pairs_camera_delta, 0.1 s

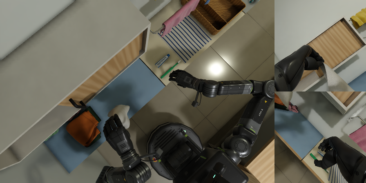R 221 -58 1050, -23 -1 97, -83 -51 -20, 43, tips 15 18 125, 21 75 126, 4 76 126, -13 77 122, -28 79 109. L -86 106 708, -37 -59 72, 30 66 69, 0, tips 13 -46 124, 21 -51 126, 2 -46 125, -13 -47 121, -27 -49 109. Base. Camera 1179, 0 -12 -99

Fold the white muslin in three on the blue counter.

R: position x=+0 y=+0 z=+0 grip=-1 thumb thumb_x=+0 thumb_y=+0 thumb_z=+0 index index_x=+0 index_y=+0 index_z=+0 middle middle_x=+0 middle_y=+0 middle_z=+0 ring ring_x=+0 ring_y=+0 ring_z=+0 little little_x=+0 little_y=+0 little_z=+0 | L: position x=+3 y=-3 z=+0 rotation rx=+0.0 ry=+0.2 rz=+0.6 grip=+1 thumb thumb_x=+6 thumb_y=-29 thumb_z=-15 index index_x=-2 index_y=+20 index_z=-9 middle middle_x=+2 middle_y=+8 middle_z=-5 ring ring_x=+0 ring_y=+0 ring_z=+0 little little_x=+0 little_y=+0 little_z=+0 | base forward=+0 left=+0 turn_left=+0.0
